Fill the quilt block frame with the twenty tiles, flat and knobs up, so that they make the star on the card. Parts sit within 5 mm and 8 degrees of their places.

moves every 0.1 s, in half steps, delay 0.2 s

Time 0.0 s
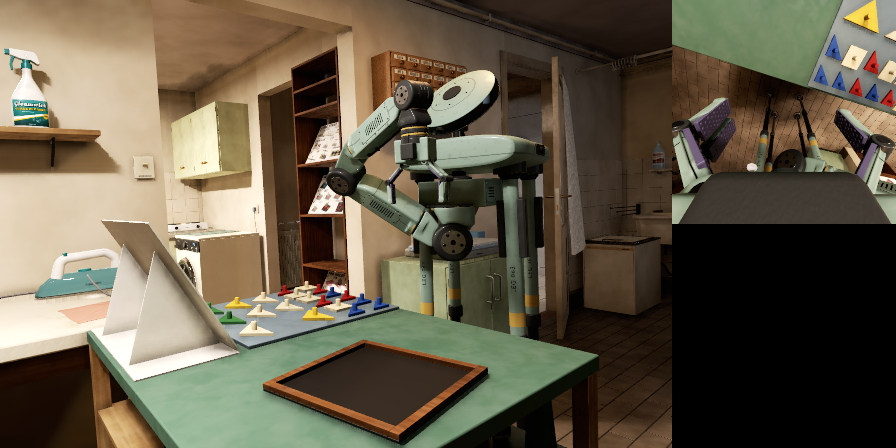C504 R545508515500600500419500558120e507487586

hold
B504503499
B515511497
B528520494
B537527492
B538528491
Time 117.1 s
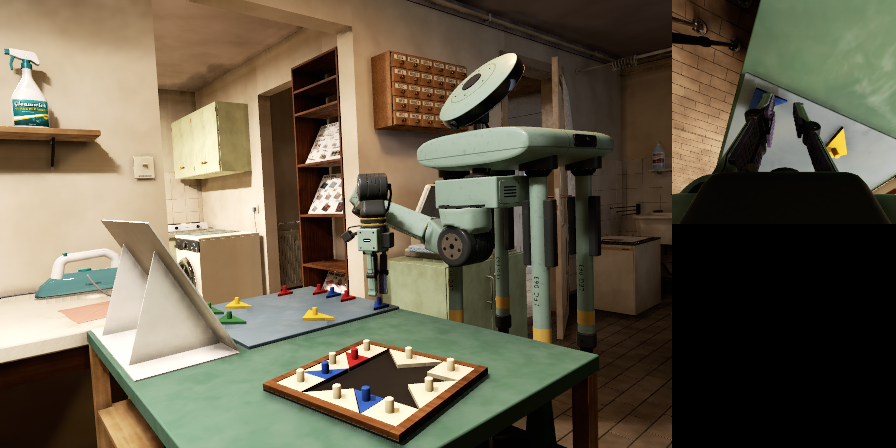C504 R521559530499600499453499412024e530514621

hold
hold
hold
hold
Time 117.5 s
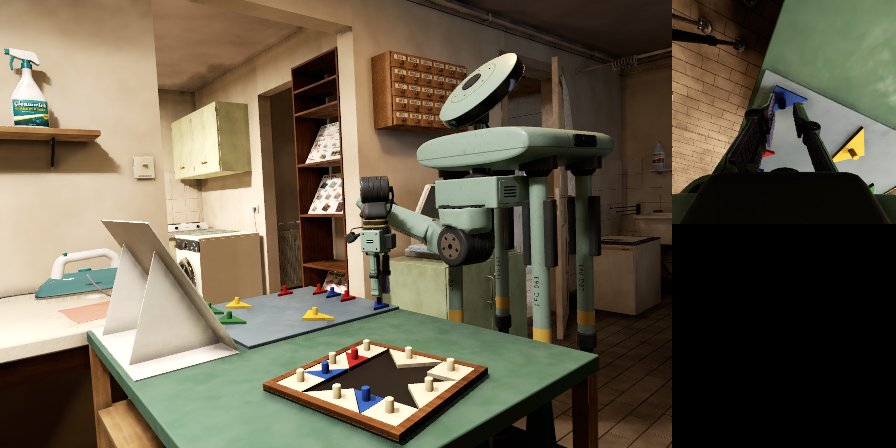C504 R522560534499600500453499412024e532515622

hold
hold
R499514502
R501528503
R501528503
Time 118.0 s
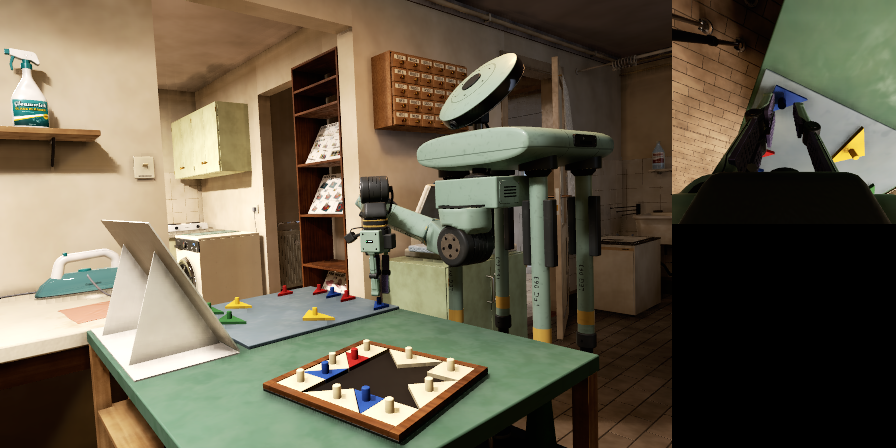C504 R522560534500600500453500412024e531515622

R501522503
R500512500
hold
hold
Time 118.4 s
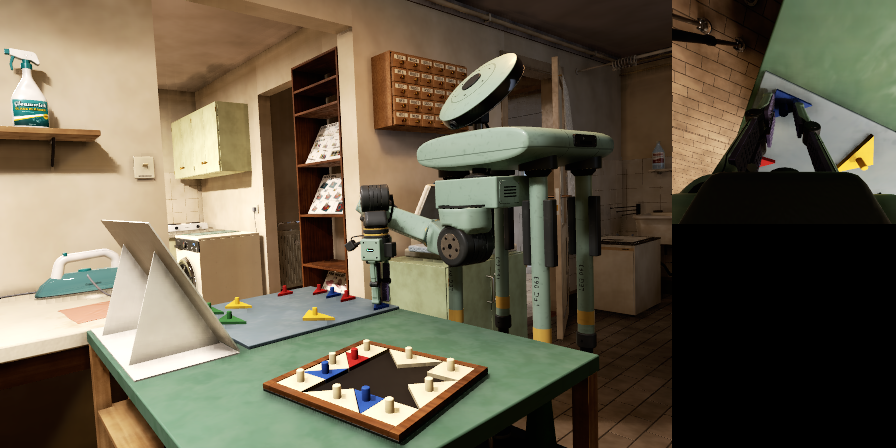C504 R522566534500600500453500412024e532518623

hold
R500500500500500500476
hold
hold
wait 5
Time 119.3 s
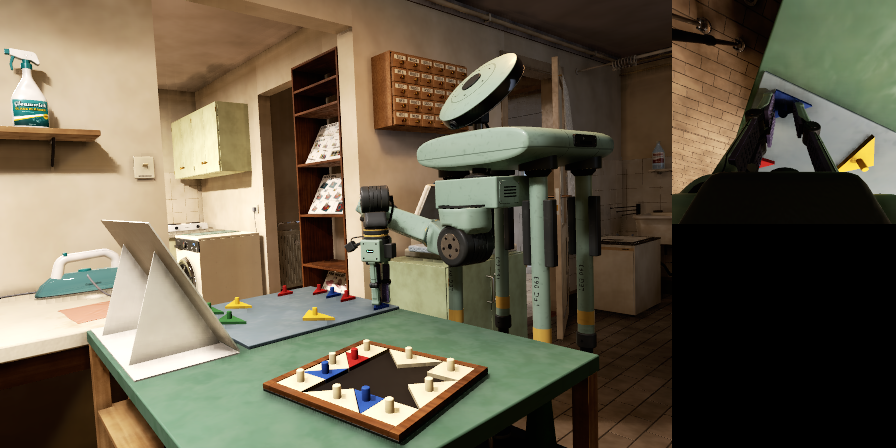C504 R522566534500600500453500412022e532518623

hold
hold
hold
hold
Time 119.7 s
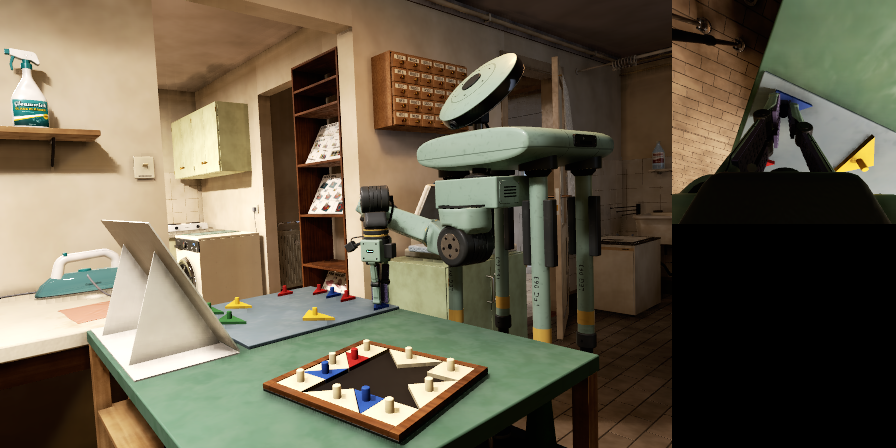C504 R522566534500600500453500412009e532518623

R500490500
R500470500
R501460496500496500500
R503464486500490500500
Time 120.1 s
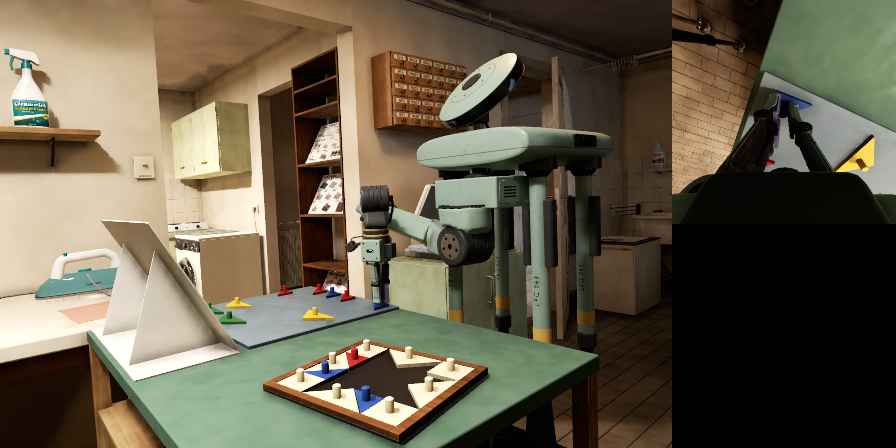C504 R522565534500600500453500412009e532518623

R502474467500480500500
R502484443500470500500
R505492419500462500500
R508496396500454500500e412480397
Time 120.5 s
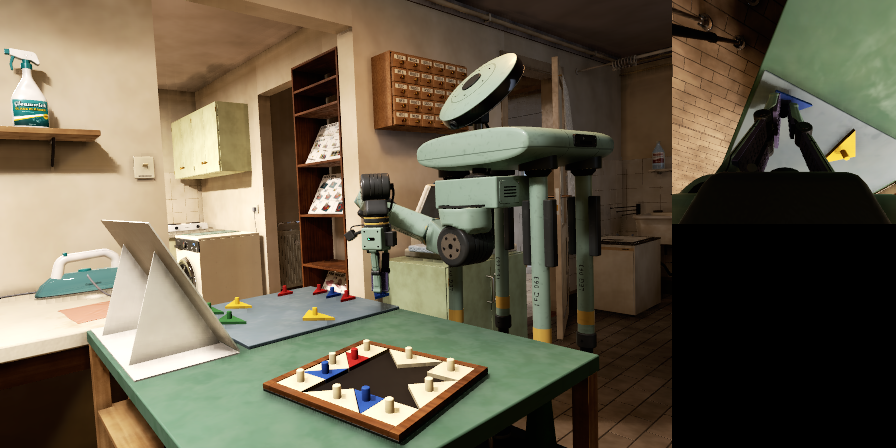C504 R522558529499600500462500407009e525512616

R508498386500450500500e412486380
R509500378498448499500
R509500378498448499500
R508500379497448501500
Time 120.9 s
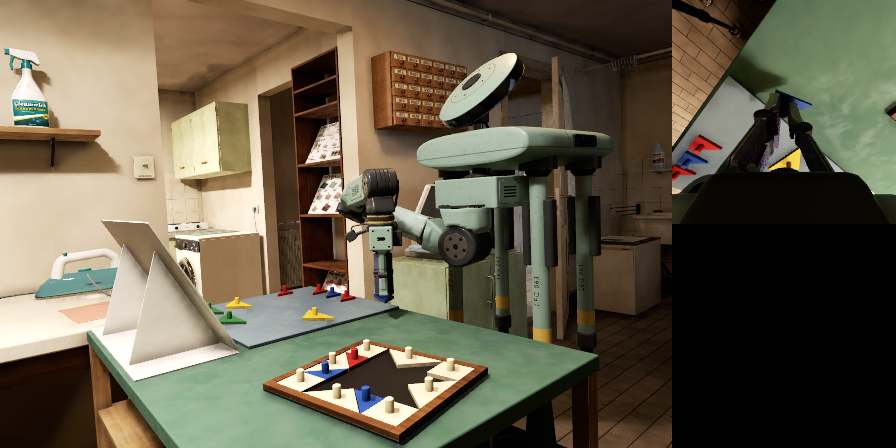C504 R524557507500600501496501400009e507508592

R508500381497448501500
R508500381497448501500
R508500379497448501500e478514375
R509500378497448501500
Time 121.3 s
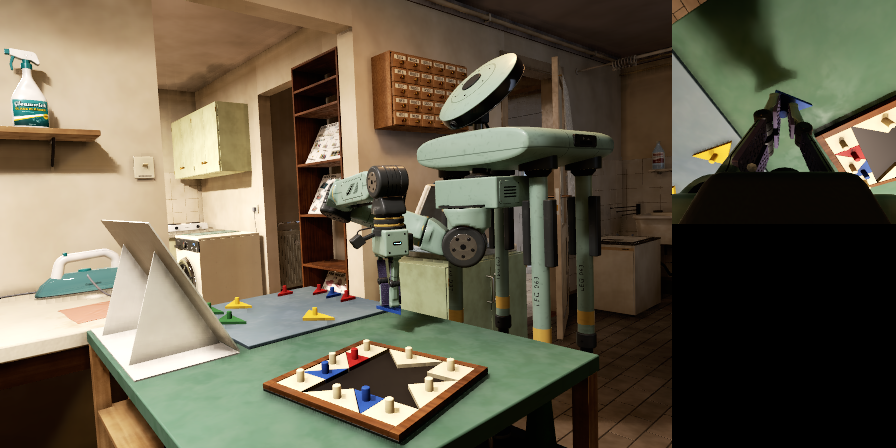C504 R525557485500600501529501404009e500507571

R509502378498448499500
R508500379498448499500
R506500381497448501500
R506502379497448501500
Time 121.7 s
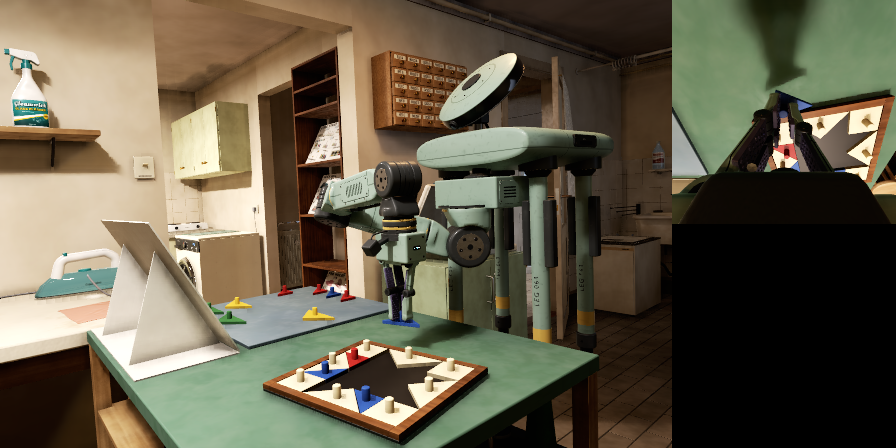C504 R527557459500600501562500422009e497509543

R508504381497450501500
R507506389497454501500
R504510410496464500500
R501512434496474500500
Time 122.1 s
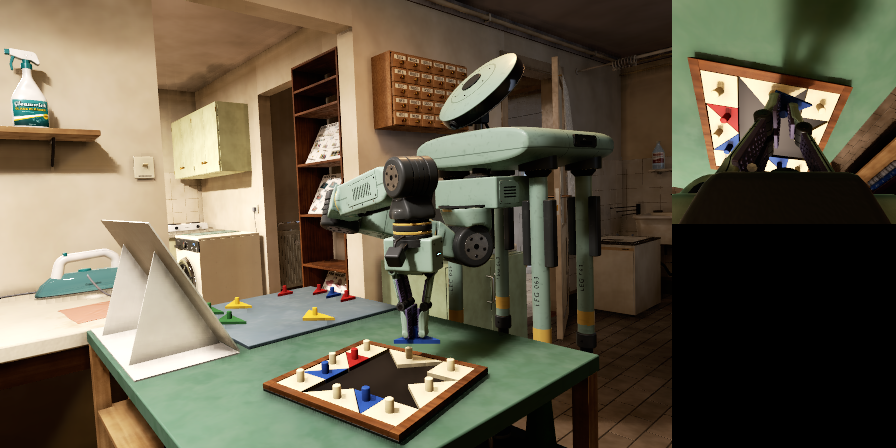C504 R529557434501600501587500450009e502512518

R500512460497482501500
R500506483
hold
R497500501
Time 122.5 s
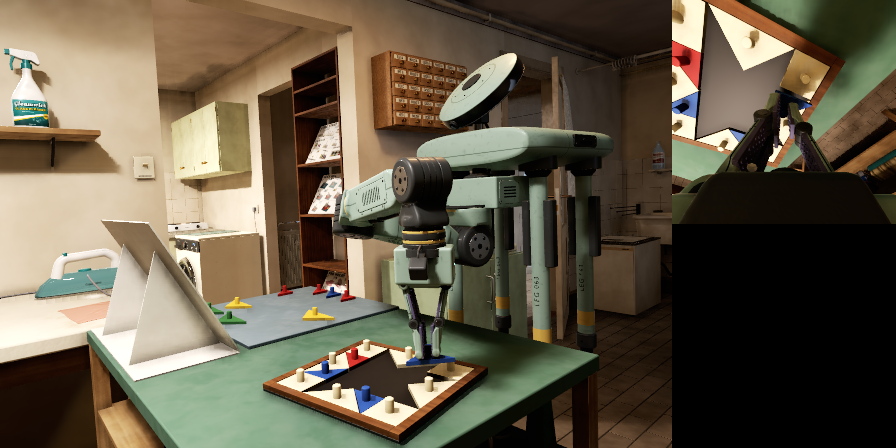C504 R530559419500600500595500470009e508514505

hold
hold
hold
hold
R500510500500504500500
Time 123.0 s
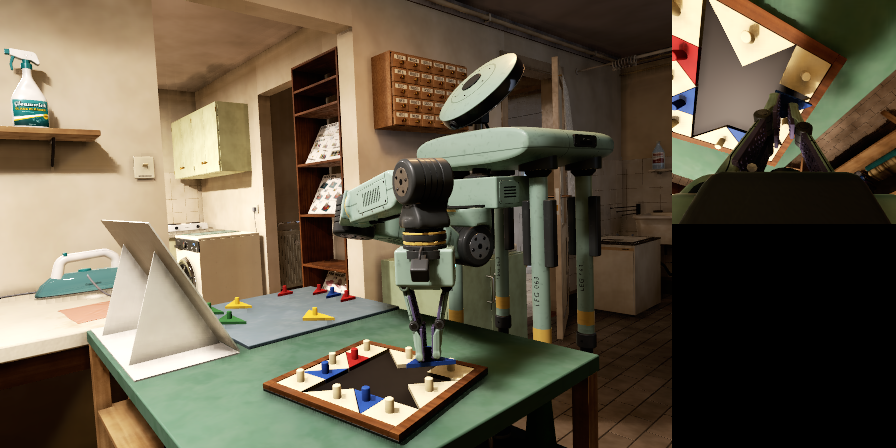C504 R530559419500600500596500471009e508514505

R500520500500508500500
R498526499
R498524499500504500500
R500520500
R500516500
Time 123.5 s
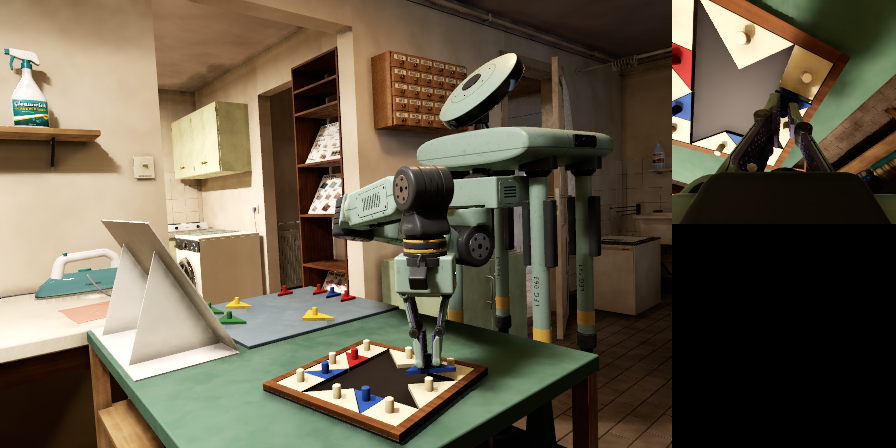C504 R530562419500600500594500467009e508516505

R503510499
R507508498
hold
hold
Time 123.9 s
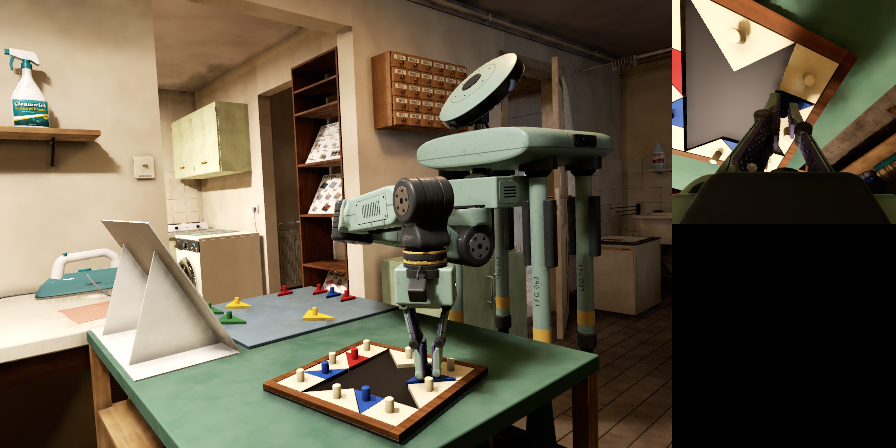C504 R530566418500600500594500466009e507517505

hold
R500500500500500500515
hold
hold
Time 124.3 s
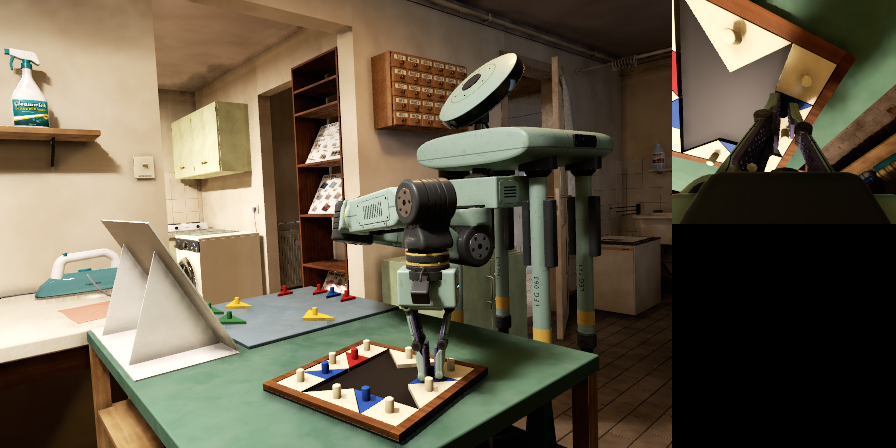C504 R530567418500600500594500466009e507517505

hold
hold
hold
R500490500
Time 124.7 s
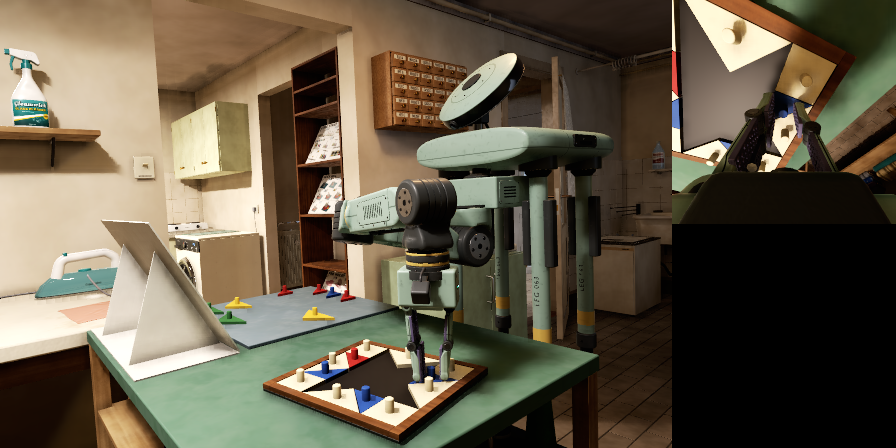C504 R530567418500600500594500466024e507517505

R500474500
R498464506
R497466514500498500500
R492474533
R487484557500496500500
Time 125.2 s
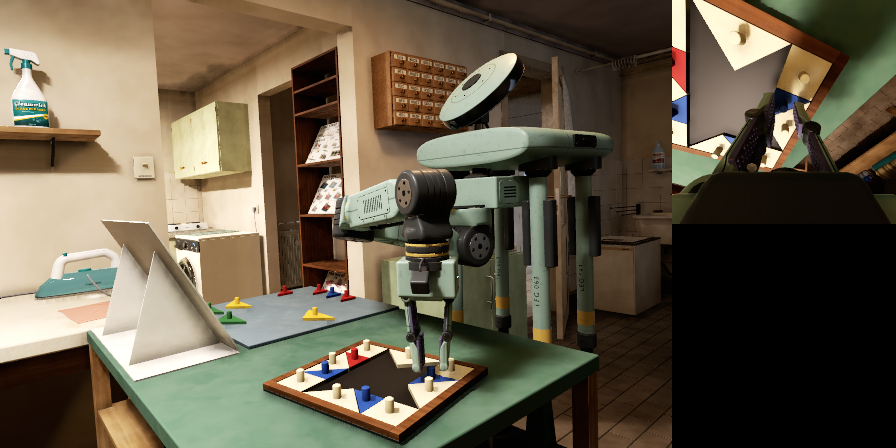C504 R530562419500600500594500466024e508515505

R483490581e462502573
R479496603501496498500
R476500617501496498500
R473500624503496499500
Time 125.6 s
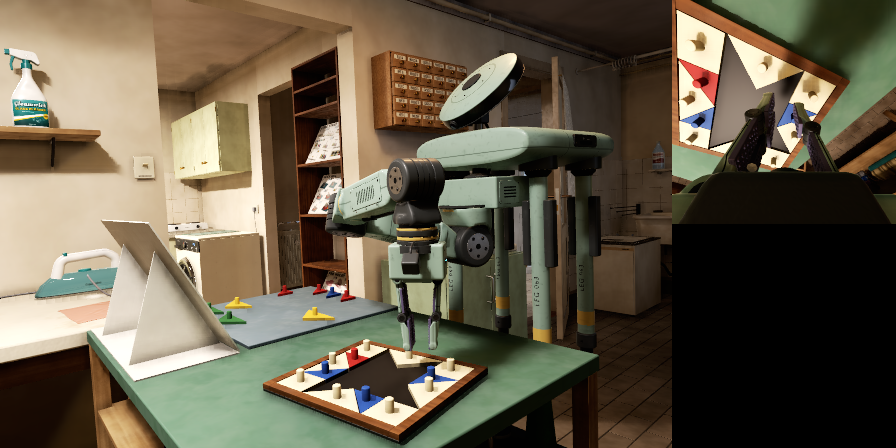C504 R528558432500600499595500469024e501514521

R475500625503496499500
R476500623503496499500e486496625
R474500623503496499500e499484630
R475500621503496499500e509490627
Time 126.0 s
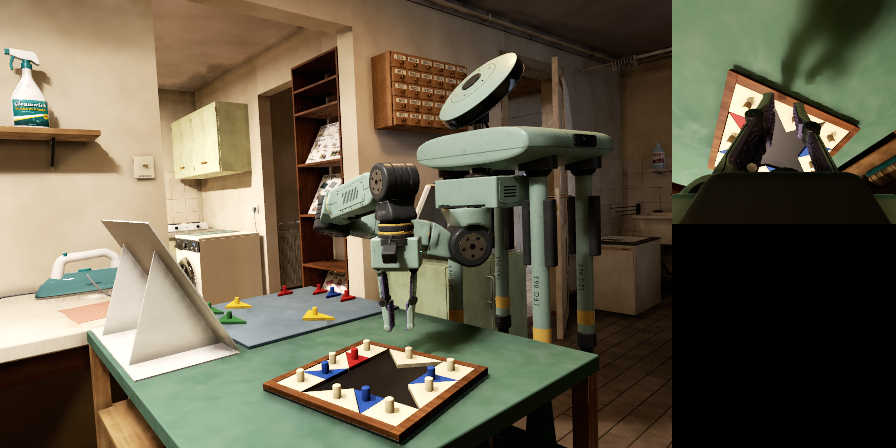C504 R523558455500600499596500471024e496515540

R477500619503496499500e512510624
R475500621503496499500e525504629
R474500623503496499500e543488633
R476500623
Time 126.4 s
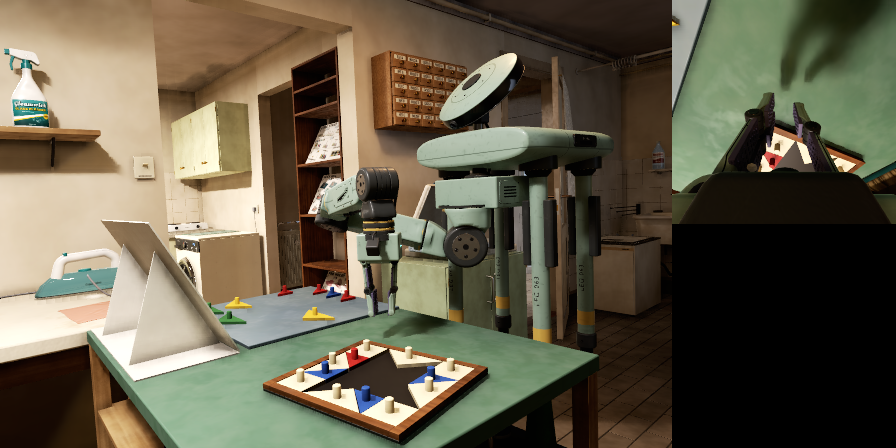C504 R518558481500600499597500474024e497514568

R476500621503496499500e562502627
R474500623e575502626
R474500623502496501500e590492619
R474500623500496500500e598502611
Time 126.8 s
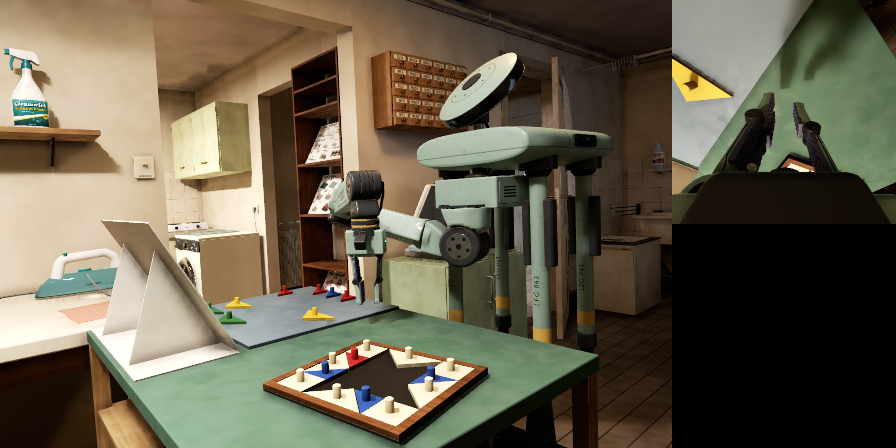C504 R513558507500600499597500477024e508514596

R476500623501496498500e608496600
R476500623503496499500e609502587
R477502615502496501500e604498566
R477506609502496501500e599500556
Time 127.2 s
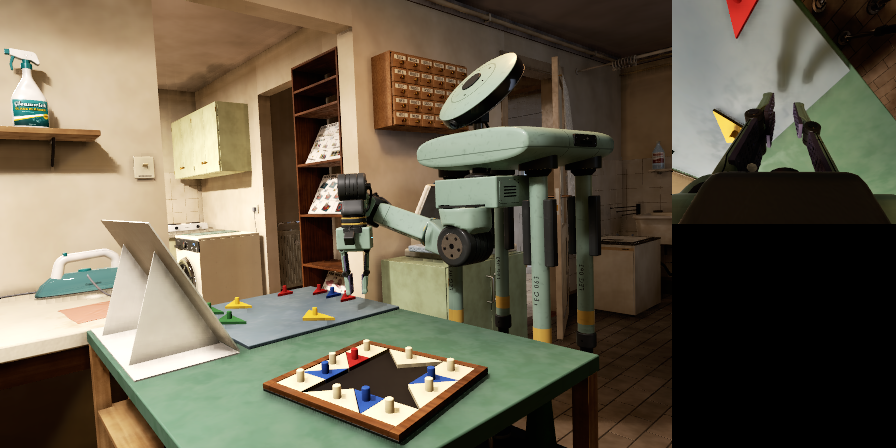C504 R508558533500600499598499479024e529514620

R480508595502496501500e578510542
R484510571e556510527
R489510541503498499500e533498514
R496506518e514490503
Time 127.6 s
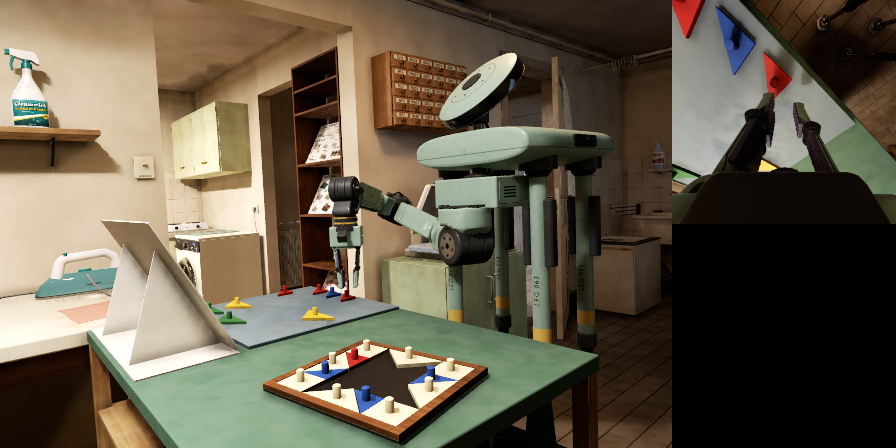C504 R503559555500600499598500482024e549516632

hold
R500500500
hold
hold
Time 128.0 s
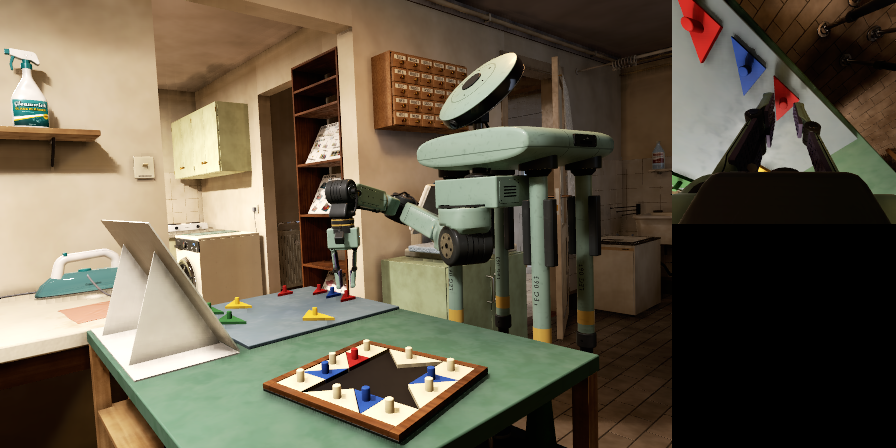C504 R502560561501600500599499483024e553515634

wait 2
R500514500
R500526500
R500528500
R500522500
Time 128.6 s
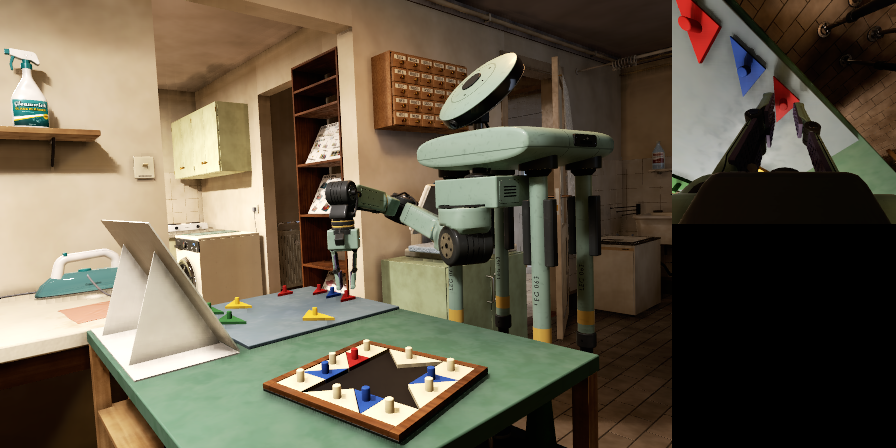C504 R502562561501600500599499483024e553515634

R500512500
hold
R500500500
hold
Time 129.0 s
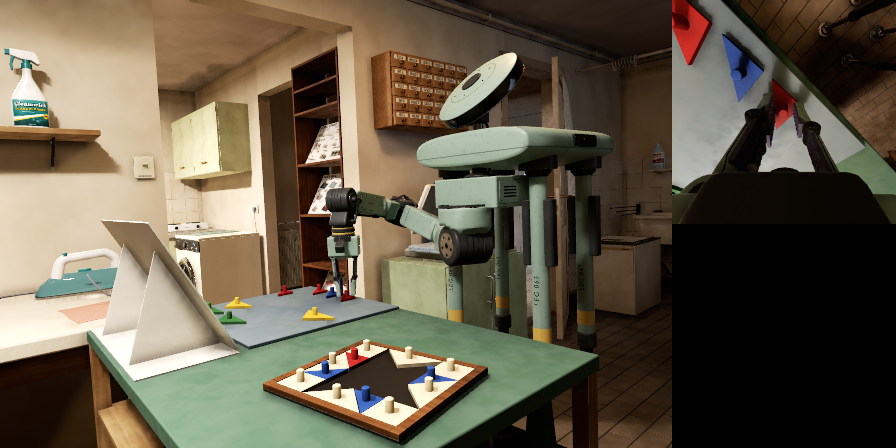C504 R502566561500600500599500483024e553518634

R500500500500500500476
hold
hold
hold
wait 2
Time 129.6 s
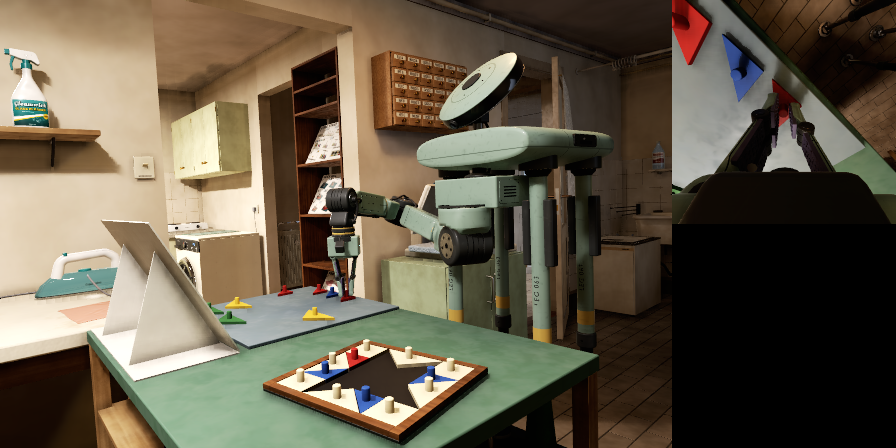C504 R502566561500600500599500483010e553518634

hold
hold
R500498500
R500482500
